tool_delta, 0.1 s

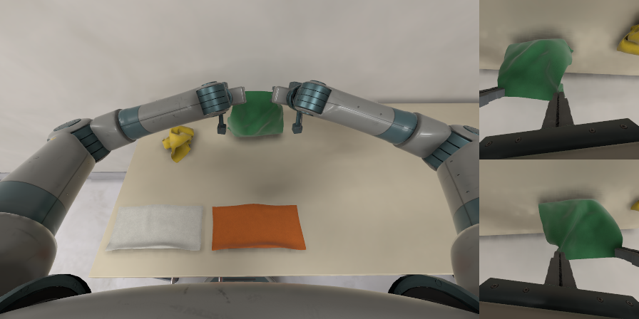R 142 473 606, -14 60 79, -97 -22 0, 2. L -27 471 604, 14 59 79, -97 23 0, 2. Base. Head 0 55. Camera 1490, 0 82 57, 100 0 0

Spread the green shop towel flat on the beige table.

R557492480500495500498 L557507481500495500498 B500500500
